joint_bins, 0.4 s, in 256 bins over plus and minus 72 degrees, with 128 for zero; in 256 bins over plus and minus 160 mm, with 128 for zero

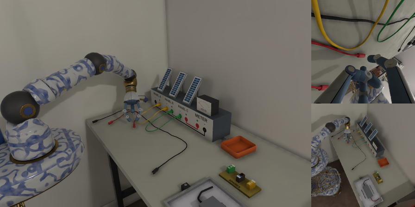R joints -21 72 21 53 -38 96 159, 526 164 38, -29 -57 -77, -32 -70 64, 31, tips 0 28 102, 18 10 146, -18 11 147. Torso joints 540. Base. Camera 101 -825 579, 46 80 -40, 85 -52 -7

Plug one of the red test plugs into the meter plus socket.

128 134 130 123 125 127 129 55 128 128 128 128 128 128 128 128 128 127 128 128 128
